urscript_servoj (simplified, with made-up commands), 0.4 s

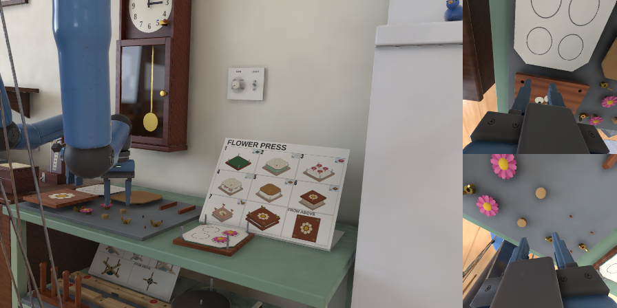R joints -35 4 102 0 -105 -11, 388 -4 814, 0 -1 -100, 71 -70 0, 47. L joints 14 12 91 0 -103 -14, 495 318 813, 0 0 -100, -1 -100 0, 35. Torso joints 687. Base. Camera -423 -821 1105, 87 47 -12, 48 -88 5
right: servoj([-0.6055, 0.0611, 1.7723, -0.0063, -1.8385, -0.1904])
right: rq_move(126)
left: servoj([0.2434, 0.2043, 1.5882, 0.0015, -1.7942, -0.2499])
left: rq_move(161)
set_torso([0.687])
set_base([0.000, 0.000, 0.0000])

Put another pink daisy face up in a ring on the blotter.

right: servoj([-0.7929, 0.2070, 1.5848, 0.0040, -1.7884, -0.1485])
set_base([0.000, 0.000, 0.0001])
